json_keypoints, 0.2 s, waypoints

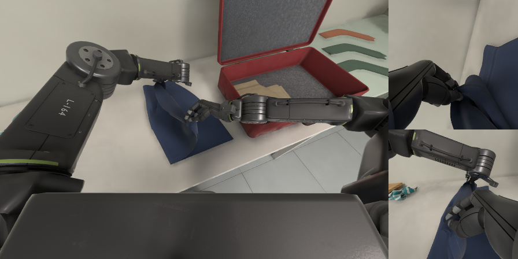R 379 15 928, -33 76 -57, 92 40 0, 0, tips 11 40 100, 19 49 106, 3 49 106, -11 42 102, -23 42 92. L 673 172 845, 4 64 -77, -96 -19 -21, 0, tips 15 -34 105, 18 -47 106, 4 -45 106, -10 -39 103, -24 -40 92. Base. Head 0 60. Camera 121 -1 1313, 50 0 -87, 0 -100 0
{"right": {"points": [418.0, -75.7, 996.5, 369.6, 10.9, 928.3, 387.9, 18.9, 928.3], "thumb": [11.1, 40.4, 100.5], "index": [18.7, 48.9, 105.6], "middle": [3.3, 49.1, 106.3], "ring": [-11.2, 42.3, 102.3], "little": [-22.8, 42.2, 92.0]}, "left": {"points": [668.0, 95.9, 936.9, 663.8, 170.4, 842.5, 682.9, 174.2, 846.7], "thumb": [14.5, -34.3, 105.2], "index": [18.4, -46.7, 106.5], "middle": [4.3, -44.8, 105.8], "ring": [-10.4, -38.7, 102.6], "little": [-23.6, -40.3, 91.9]}, "base": [0.0, 0.0, 0.000], "head": [0.002, 1.048]}

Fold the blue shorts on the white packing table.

{"right": {"points": [417.8, -77.0, 995.7, 370.1, 9.6, 926.9, 388.6, 17.4, 926.8], "thumb": [17.5, 66.3, 83.1], "index": [16.6, 25.3, 93.5], "middle": [3.8, 35.7, 98.8], "ring": [-10.6, 41.8, 102.1], "little": [-22.7, 42.1, 92.0]}, "left": {"points": [668.8, 96.4, 937.0, 663.9, 169.7, 841.6, 683.1, 173.6, 845.7], "thumb": [19.5, -76.2, 76.7], "index": [15.7, -20.9, 93.3], "middle": [4.2, -32.3, 99.0], "ring": [-10.4, -39.3, 102.5], "little": [-23.5, -40.3, 91.9]}, "base": [0.4, -0.9, 0.000], "head": [-0.014, 1.041]}
